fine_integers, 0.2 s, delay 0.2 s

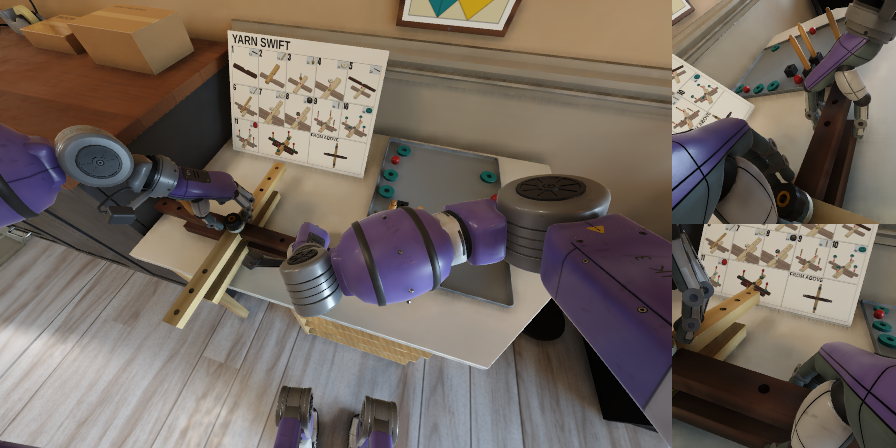R 412 127 23, 8 41 -91, 98 -20 0, 35, tips 15 22 124, 21 72 125, 4 72 125, -12 68 121. L 437 256 92, -1 1 -100, -58 81 1, 39, tips 15 -20 125, 24 -74 126, 6 -74 126, -10 -40 66. Base. Head 7 56. Camera 184 8 494, 55 7 -83, 12 -99 0
41187,12654,2300,-21882,-17904,-4835,3475,1464,2224,12419,2120,7167,12533,433,7231,12499,-1227,6824,12143,43671,25561,9175,9564,-29870,-148,3921,1480,-1961,12476,2422,-7407,12583,606,-7356,12567,-998,-4050,6598,0,0,0,1183,9804

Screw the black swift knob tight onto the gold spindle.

41182,12656,2289,-21862,-17914,-4830,1971,1459,4408,11825,2055,5881,12239,448,6548,12307,-1158,6528,12068,43646,25470,9166,17618,-26016,-131,3911,1468,-1966,12479,2420,-7402,12586,607,-7349,12571,-996,-4078,6552,-8,-13,-1,1194,9801
